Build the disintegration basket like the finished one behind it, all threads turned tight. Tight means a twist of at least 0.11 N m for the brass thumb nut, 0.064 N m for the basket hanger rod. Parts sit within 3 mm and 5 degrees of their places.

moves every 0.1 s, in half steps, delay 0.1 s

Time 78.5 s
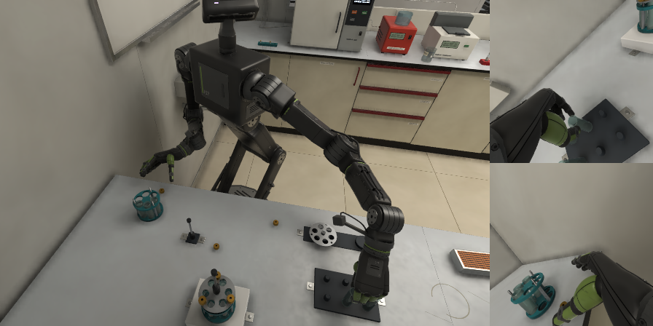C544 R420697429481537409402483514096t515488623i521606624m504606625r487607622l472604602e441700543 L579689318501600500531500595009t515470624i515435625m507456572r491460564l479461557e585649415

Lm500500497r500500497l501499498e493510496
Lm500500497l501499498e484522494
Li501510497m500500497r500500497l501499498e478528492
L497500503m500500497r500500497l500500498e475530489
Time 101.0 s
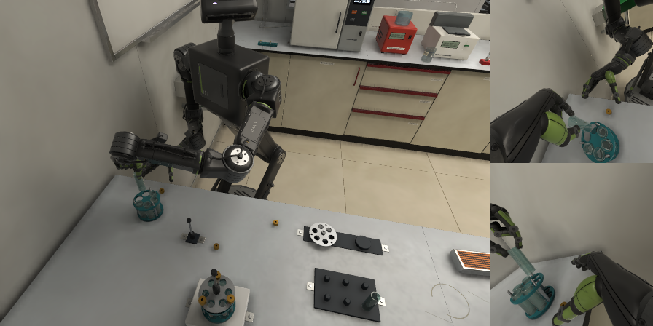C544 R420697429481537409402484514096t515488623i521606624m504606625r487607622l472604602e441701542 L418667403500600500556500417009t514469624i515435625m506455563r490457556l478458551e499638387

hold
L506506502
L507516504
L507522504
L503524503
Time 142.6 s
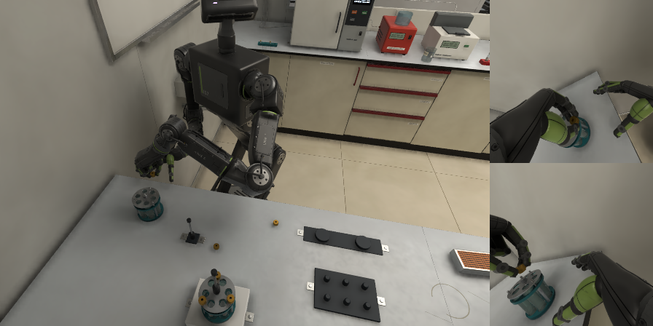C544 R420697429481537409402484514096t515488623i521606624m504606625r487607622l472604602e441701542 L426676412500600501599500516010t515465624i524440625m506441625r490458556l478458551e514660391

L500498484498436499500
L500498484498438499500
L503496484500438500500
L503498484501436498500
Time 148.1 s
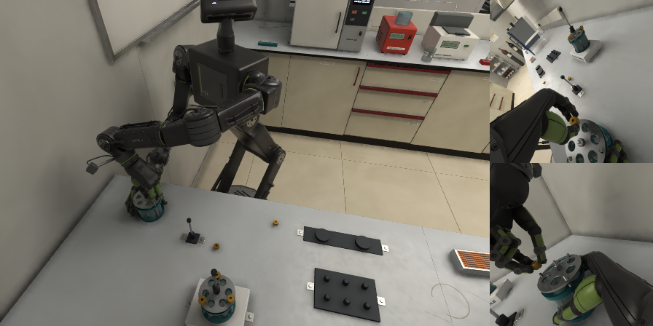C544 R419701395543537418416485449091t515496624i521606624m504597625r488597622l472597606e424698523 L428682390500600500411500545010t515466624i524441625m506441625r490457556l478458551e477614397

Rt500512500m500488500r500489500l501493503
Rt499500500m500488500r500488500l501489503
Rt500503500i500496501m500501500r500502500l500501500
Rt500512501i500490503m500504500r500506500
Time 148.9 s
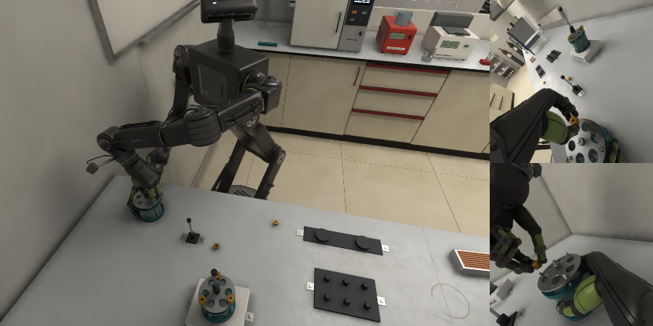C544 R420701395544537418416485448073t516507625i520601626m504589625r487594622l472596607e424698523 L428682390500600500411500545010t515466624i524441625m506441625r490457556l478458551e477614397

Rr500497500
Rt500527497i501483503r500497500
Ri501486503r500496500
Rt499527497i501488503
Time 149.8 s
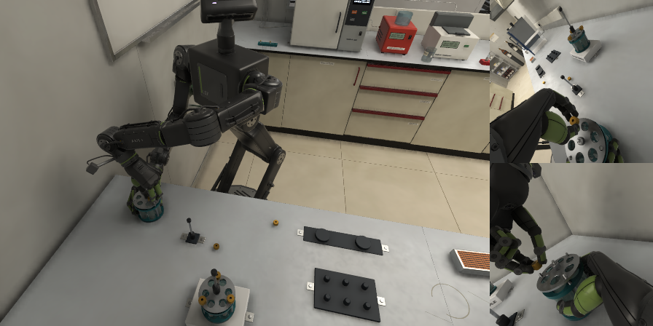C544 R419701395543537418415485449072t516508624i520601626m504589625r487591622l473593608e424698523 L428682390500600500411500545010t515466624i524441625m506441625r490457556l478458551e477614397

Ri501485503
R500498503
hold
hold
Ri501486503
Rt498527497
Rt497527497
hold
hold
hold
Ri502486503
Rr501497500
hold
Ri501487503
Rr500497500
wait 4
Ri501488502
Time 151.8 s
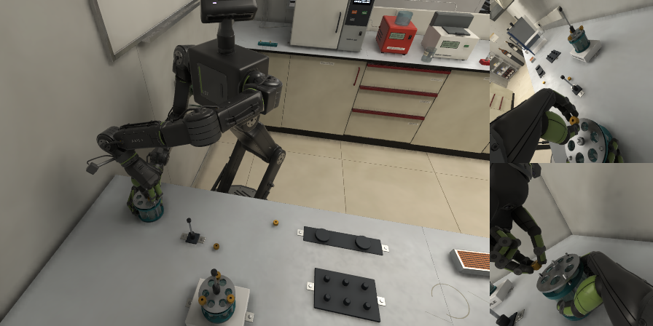C544 R419701395543537418415485449072t516508624i521601626m505589625r488591622l473593608e424698523 L428682390500600500411500545010t515466624i524441625m506441625r490457556l478458551e477614397

hold
Rt497527497
hold
hold
Ri501488503
hold
hold
hold
Rr500496500
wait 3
R500500503i501489502
R500502503
Rt496527497
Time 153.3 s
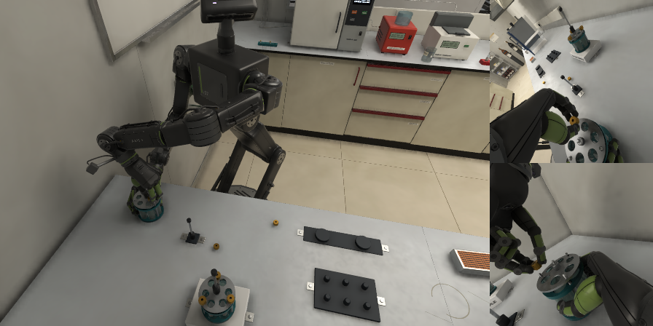C544 R419701395543537418415485449073t516508624i521602625m505589625r488591622l473593608e424698523 L428682390500600500411500545010t515466624i524441625m506441625r490457556l478458551e477614397

Ri501489503
Rr501497500
hold
hold
Rr500496500
Rm499493500
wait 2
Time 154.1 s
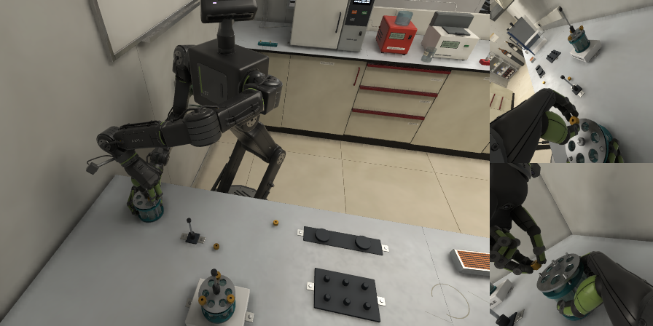C544 R419702395543537418415486449072t516508624i521601626m504589626r488591622l473593608e424698523 L428682390500600500411500545010t515466624i524441625m506441625r490457556l478458551e477614397

R502500501m499492499
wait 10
Rt495527497
Rr501496501
hold
hold
Rr500497500
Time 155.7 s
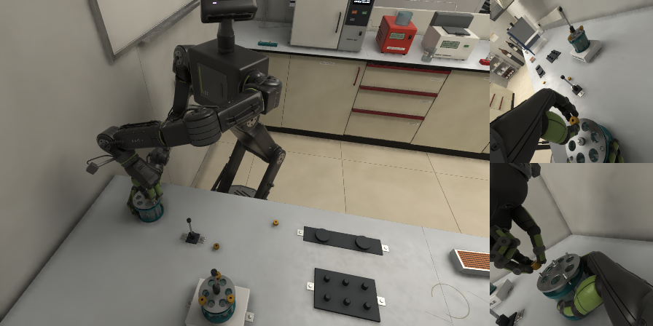C544 R419702395543537418415486449072t515508624i521601626m504589626r488591622l473593608e424698523 L428682390500600500411500545010t515466624i524441625m506441625r490457556l478458551e477614397

hold
hold
hold
Rt496527497
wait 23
Ri501490502
hold
hold
Rm499493499
hold
hold
hold
Lt502487495m500507496
hold
hold
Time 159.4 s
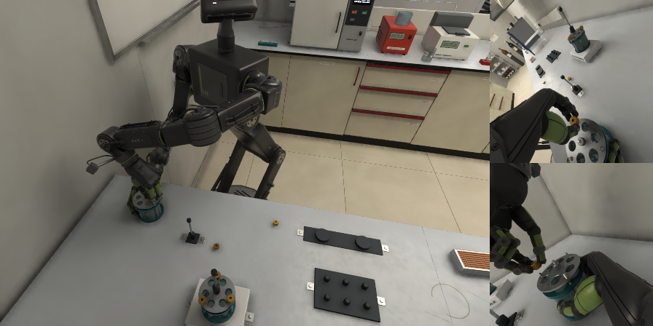C544 R419702395543537418415485449073t515508624i521602625m504589626r488591622l473593608e424698523 L428682390500600500411500545010t515465624i524441625m506441625r490457556l478458551e477614397

hold
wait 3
L505498504
L509500505e496490502
L507502504e497486503
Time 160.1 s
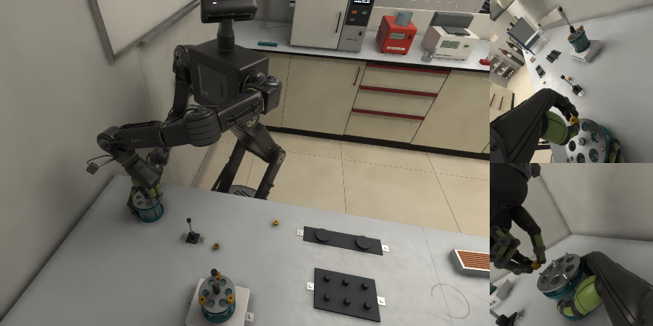C544 R419702395543537418415486449073t515508624i521602625m504589626r488591622l473593608e424698523 L428682390500600500411500545010t516465624i524441625m506441625r490457556l478458551e478613397

L506504502e497490503
L505506504
L503506503
L502506501
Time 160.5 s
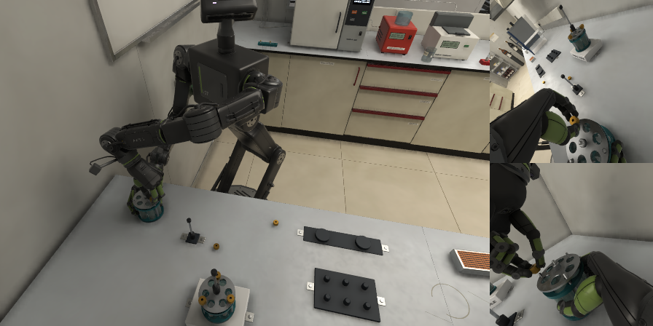C544 R419702395543537418415485449073t515508624i521602625m504589626r488591622l473593608e424697523 L429684391500600500411500545010t516465624i524441625m506441625r490457556l478458551e477612397

L502506501
L502506501
L502506501500502500500
L500504503500514500500
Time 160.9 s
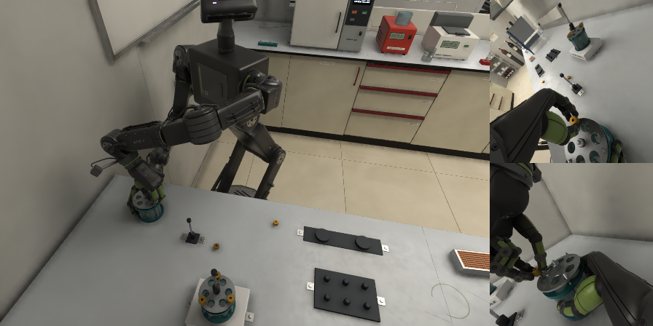C544 R419702395543537418415486449073t515508624i521602625m504589626r488591622l473593608e424697523 L430686391500600500411500545010t516465624i524441625m506441625r490457556l478458551e477613397

L500502503500528500500
L502498501500546500500
L502498501500564500500t499487496i498506498m500506498
L500498500497582500500e533470484
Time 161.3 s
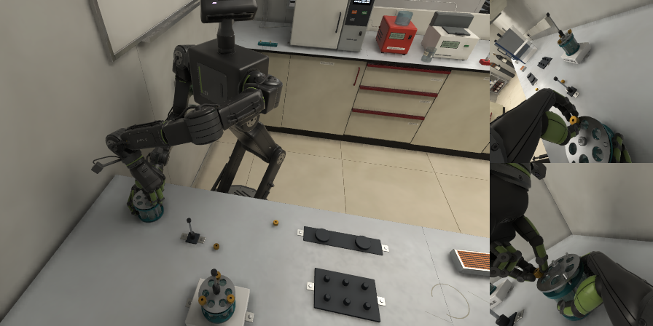C544 R419702395543537418415486449073t515508624i521602625m504589626r488591622l473593608e424697523 L429686391500600501426500568010t516466624i524440625m506441624r490457556l478458551e481611395

L500498500499596502500
Rm500493499 L500498500500602500500
L500498500500602500500
L500498500499600502500
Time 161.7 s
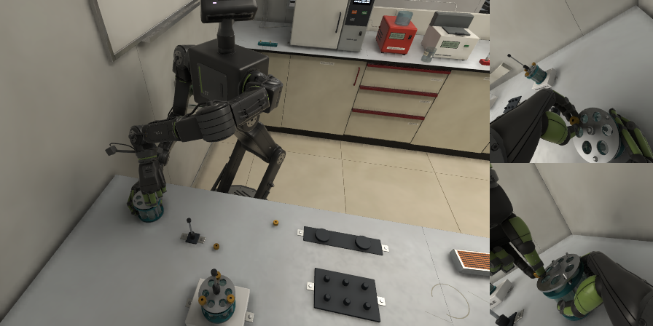C544 R419702395543537418415486449073t515508624i520602625m504589626r488591622l473593608e424698523 L429686391500600500490500599010t515466624i523440625m506441625r490457556l478458551e493605389

L499498502499602502500
L499498502500602500500e585490476
L499498502500602500500
L499498502500598500500e569492488
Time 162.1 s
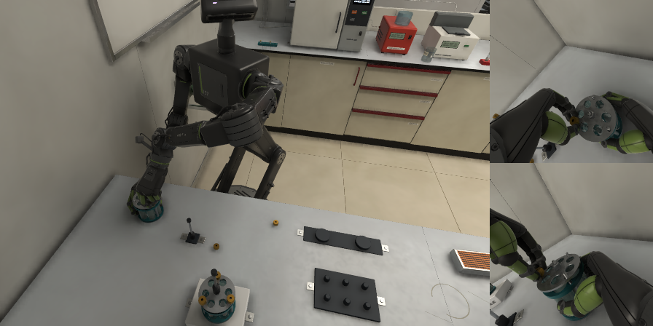C544 R419702395543537418415486449073t515508624i520602625m504589626r488591622l473593608e424697523 L429686391501600500562499578010t515466624i523441625m506441625r490457556l478458551e511603384

L500498503500590500500
L499498504499576502500
Rm499493499 L499498504500556503500e508476507
L499498504502544501500
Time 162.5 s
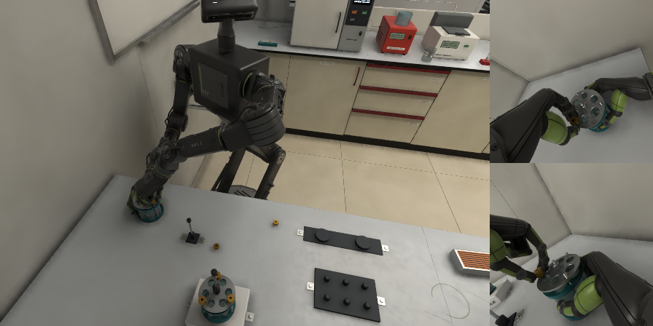C544 R419702395543537418415486449073t515508624i520602625m504589626r488591622l473593608e424697523 L430687391501600500596500527010t515466624i523441625m506441625r490457556l478458551e518599384

L497498503500542500500e495490503
L497498503500542500500e509524492
L497498503500546500500e523560483
L500498503500550500500
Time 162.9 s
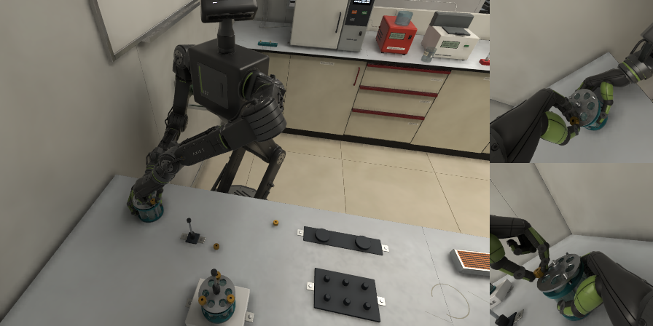C544 R419702395543537418415486449073t515508624i520602625m504589626r488591622l473593608e424698523 L429687391501600500600499496010t515467624i523441625m506442625r490457556l478458551e520603383

Ri502489503 L500498503500552500500i500504499m500505498
L500498503500552500500
L499498504500564500500
L500498506500578500500
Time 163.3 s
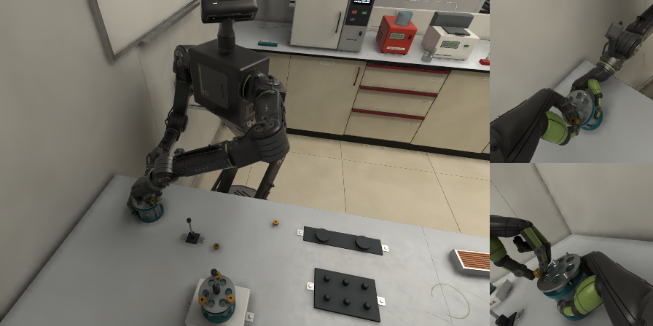C544 R419702395543537418415486449072t515509624i521602626m504589626r488591622l473593608e424698523 L429686390500600500591500458010t515466624i524441625m507441625r490457556l478458551e520616381

L500498506500588500500e444540504
L500500506500598500500
L500500506498604499500
L502498507498606499500e397514530
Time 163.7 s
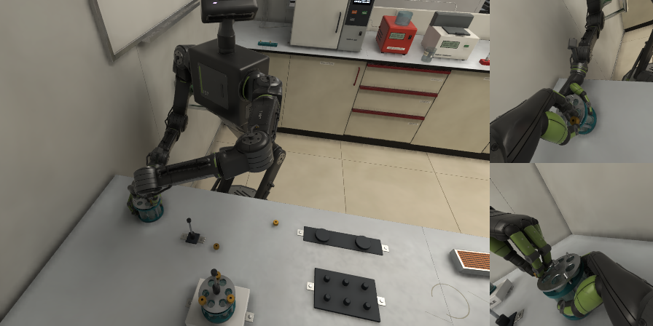C544 R419702395544537418415486449072t515509624i521602625m504589626r488591622l473593608e424697523 L429686390499600500544500410010t515466624i524441625m507441625r490457556l478458551e505624383

L502498507500604497500
L502500507500604497500
L502500507500604497500e406498553
L505498507497604497500
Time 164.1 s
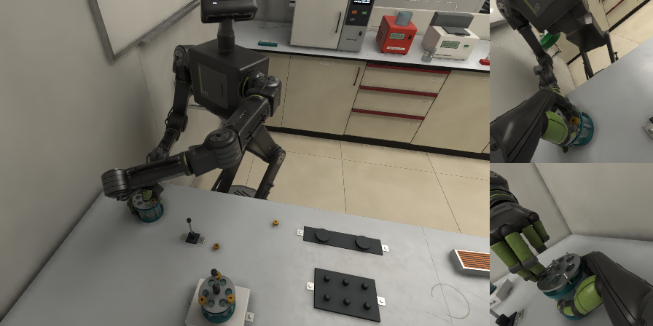C544 R419702395544537418415486449072t515509624i521602625m504589626r488591622l473593608e424697523 L429686390499600501468500405010t516466624i524441625m507442625r490457556l478458551e484625392

L503498505497598497500
Rr500497501 L503500505498586496500
L503498505500570497500
Re498500496 L505498504498550499500e483488514
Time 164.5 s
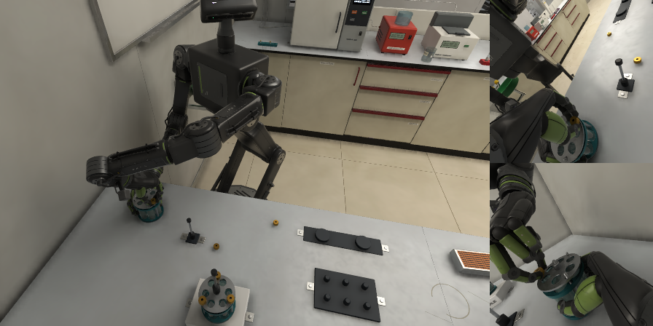C544 R419702395544537418416485449072t515509624i521602626m504589626r488592622l473593608e424697523 L429686391499600501416500446010t516466624i524441625m507442625r490457556l478458551e475623398

Rr500498500 L503500503497532497500
hold
L503498503498504499500
Lt498486495i498505498
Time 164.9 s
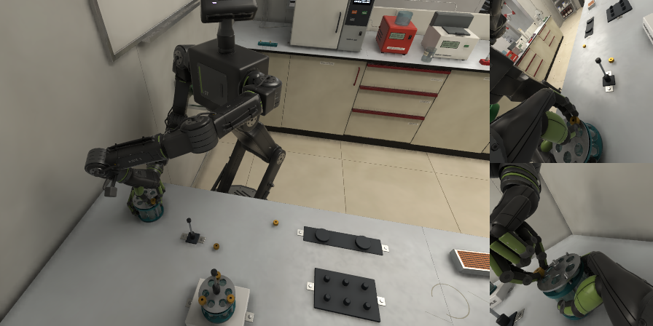C544 R420702395544537418416485448072t515509624i521602625m504589626r488592622l473593608e424697523 L429686391500600500407500464010t516466624i524440625m507442625r490457556l478458551e474622399

Rt497527497
hold
hold
L503496503500494500500t499493498i500503499m500503499
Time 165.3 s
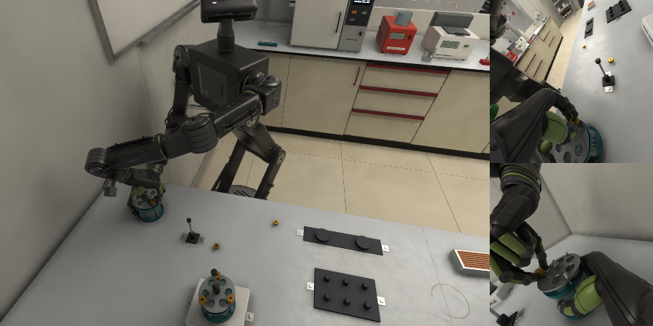C544 R420702395544537418416485448072t515509624i521602626m504589626r488592622l473593608e424697523 L429686391500600500407500464010t515466624i523440625m507441625r490457556l478458551e474622399

L503494503500484500500t501500500i501500500m500501500
L502492501500466500500t500502500i500498500m500498500
L502492501500446500500t500504500i499495500m500496500
L502492501500420500500t500505500i499494500m500492500r500501502l500501501
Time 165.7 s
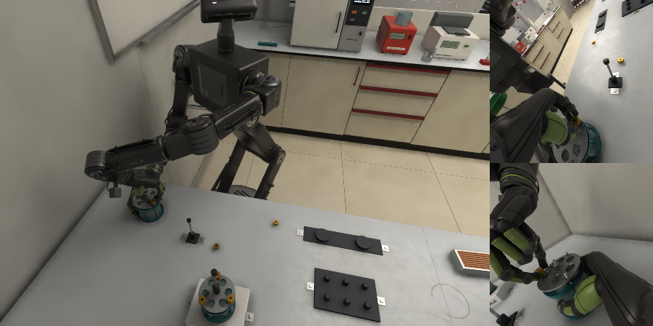C544 R420702395544537418416485448072t515509624i521602625m504589626r488592622l473593608e424697523 L429685391500600500419500442015t515469624i523438625m507439625r490457556l478458551e476623398

L502494501500398500500t500506500r500502504l501503503e550504467
L503494500500388500500t500503500r500501503l500501504
Rt498527497 L502492501500384500500r500501506l500501503
L500494500502386501500i501500500l501500506e603496452
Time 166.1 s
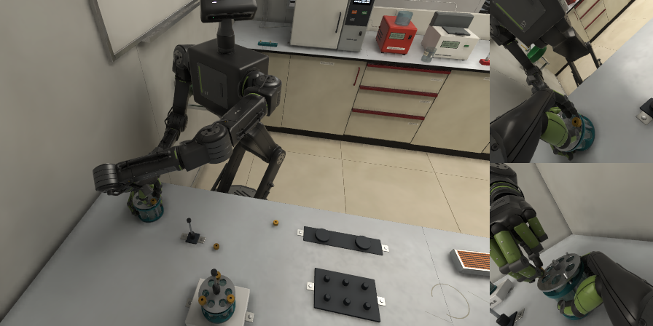C544 R420702395544537418416486448072t515509624i521602625m504589626r488592622l473593608e424697523 L429685391501600499486500401026t515474624i523433625m507433625r490459560l478460554e491624388

L500496500500386503500r500501505
L502498501499386502500r500500502e611484467
L499496502500386503500r500500502
L499496502500400503500e576466489
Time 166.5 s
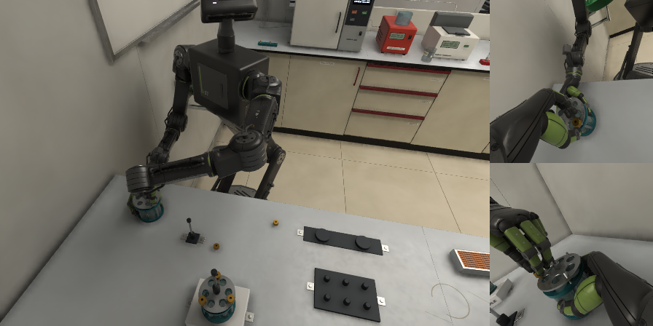C544 R420702395544537418416485448072t515509624i521602625m504590626r488592622l473593608e424697523 L429684391501600500566499425026t515474624i524433625m507433625r490459565l479461559e514620381

L500496503500414503500
L500496503500424503500e533448502
L500498503502438501500e509438508
L499496502500448500500
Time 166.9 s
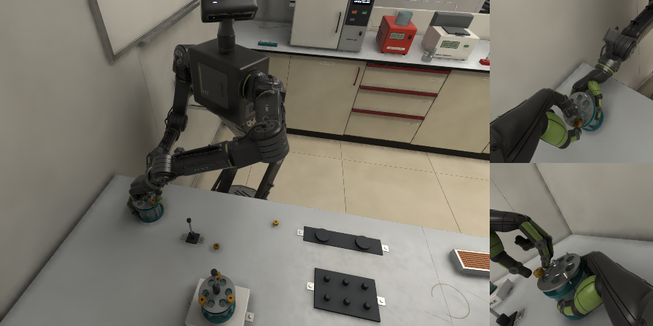C544 R420702395544537418416485448072t516509624i521602625m504590626r488592622l473593608e424697523 L429684391500600501596500473026t515474624i524433625m507433625r490460566l479461559e522609382

L497496503498454499500
L500498503500456500500e480448514
L502498504500454500500e491474508
L502498504500450500500e503510497
